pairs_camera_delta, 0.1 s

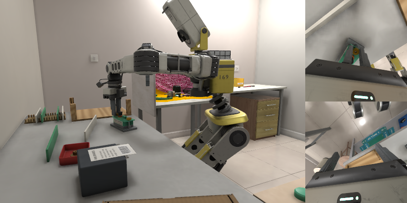R -29 -111 1296, 2 99 17, 0 17 -99, 110. L -174 52 1012, 2 99 17, 57 -15 81, 20. Base. Camera 1022, -2 -99 -17

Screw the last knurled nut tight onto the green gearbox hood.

R: position x=-1 y=+0 z=+0 rotation rx=+0.0 ry=+0.0 rz=-0.1 | L: position x=+1 y=+7 z=+0 rotation rx=+0.0 ry=+1.2 rz=+0.2 grip=-20 | base forward=+0 left=+0 turn_left=+0.0
